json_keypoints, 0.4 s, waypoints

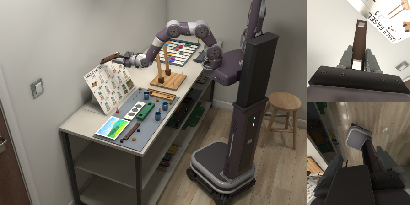R 227 -364 1066, -11 12 -99, -81 -58 2, 94. L 483 651 1149, 83 56 -5, -52 73 -45, 35. Base. Camera -1256 1584 2112, 68 -48 -56, -58 -81 0
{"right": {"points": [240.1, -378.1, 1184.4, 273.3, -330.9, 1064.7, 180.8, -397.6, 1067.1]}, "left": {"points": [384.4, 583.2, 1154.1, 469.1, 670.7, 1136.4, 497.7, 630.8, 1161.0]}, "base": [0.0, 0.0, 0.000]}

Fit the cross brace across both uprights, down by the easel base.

{"right": {"points": [239.9, -378.1, 1184.4, 273.2, -330.9, 1064.8, 180.7, -397.5, 1067.1]}, "left": {"points": [412.6, 557.9, 1176.6, 516.3, 622.3, 1172.6, 532.6, 580.4, 1174.5]}, "base": [-0.1, 0.1, 0.000]}
